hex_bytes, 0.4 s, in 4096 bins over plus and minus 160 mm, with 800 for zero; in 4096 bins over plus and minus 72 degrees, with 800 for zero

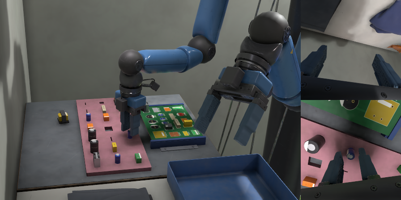R -44 656 1239, 0 100 0, 68 0 -73, 33. L 144 385 729, -43 73 -53, 60 -20 -77, 94. Base. Camera 700, 1 41 91, 100 -3 0

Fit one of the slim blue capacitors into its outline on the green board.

7FC800853800800800DF3800800800800800800000800800800
